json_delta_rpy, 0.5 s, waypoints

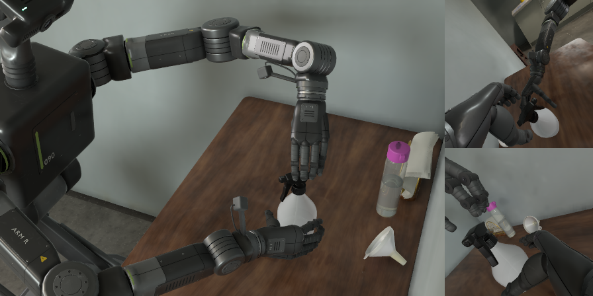R 628 117 78, -9 92 -39, 99 10 0, 96, tips 15 -13 123, 20 104 125, 4 107 125, -13 107 122, -28 104 102. L 623 155 216, 1 -2 -100, -26 97 -3, 67, tips 16 -6 124, 21 -89 126, 4 -88 126, -12 -87 122, -27 -90 109. Camera 864 -711 990, -34 69 -63, 91 41 -4

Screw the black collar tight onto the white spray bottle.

{"right": {"position": {"x": 5.5, "y": -68.3, "z": 37.2}, "rotation": {"roll": -0.1, "pitch": 0.6, "yaw": -0.2}, "thumb": {"thumb_x": 0.0, "thumb_y": 0.6, "thumb_z": 0.6}, "index": {"index_x": 1.0, "index_y": 1.2, "index_z": -0.8}, "middle": {"middle_x": 0.1, "middle_y": 0.2, "middle_z": 0.0}, "ring": {"ring_x": 0.1, "ring_y": 0.2, "ring_z": -0.1}, "little": {"little_x": -0.1, "little_y": 0.2, "little_z": 0.8}}, "left": {"position": {"x": -24.1, "y": 69.3, "z": 46.1}, "rotation": {"roll": -10.8, "pitch": -3.0, "yaw": 18.1}, "grip": 0.72, "thumb": {"thumb_x": -0.1, "thumb_y": 0.7, "thumb_z": -0.1}, "index": {"index_x": -0.3, "index_y": 0.8, "index_z": 0.1}, "middle": {"middle_x": 0.0, "middle_y": -0.5, "middle_z": 0.0}, "ring": {"ring_x": 0.0, "ring_y": -1.2, "ring_z": -0.1}, "little": {"little_x": 0.2, "little_y": -0.1, "little_z": 0.0}}}
